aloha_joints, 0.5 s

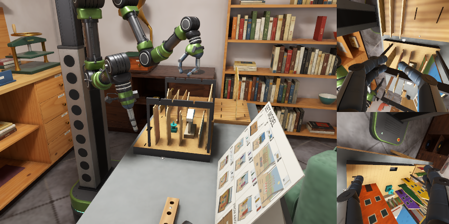R joints 48 -7 125 7 -106 -151, 315 -379 126, -1 56 -83, -35 77 53, 126, tips 0 -75 145, 12 74 146, -12 74 146. L joints -28 24 107 3 -106 -147, 487 -64 240, -34 -24 -91, 94 -9 -33, 23, tips 0 21 146, 12 -20 146, -12 -20 147. Torso joints 658. Base. Camera 660 -1306 529, -19 91 -38, 98 21 0
[-0.494, 0.419, 1.868, 0.052, -1.852, -2.573, 0.19, 0.000, 0.021, 0.146, 0.012, -0.020, 0.146, -0.012, -0.020, 0.147, 0.830, -0.128, 2.189, 0.126, -1.858, -2.642, 1.00, 0.000, -0.075, 0.145, 0.012, 0.074, 0.146, -0.012, 0.074, 0.146, 0.658, 0.000, 0.000, 0.000]

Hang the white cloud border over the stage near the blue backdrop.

[-0.320, 0.173, 1.981, 0.041, -1.690, -2.803, 0.19, 0.000, 0.021, 0.146, 0.012, -0.020, 0.146, -0.012, -0.020, 0.147, 0.830, -0.127, 2.189, 0.125, -1.858, -2.642, 1.00, 0.000, -0.075, 0.145, 0.012, 0.074, 0.146, -0.012, 0.074, 0.147, 0.658, 0.000, 0.000, 0.000]
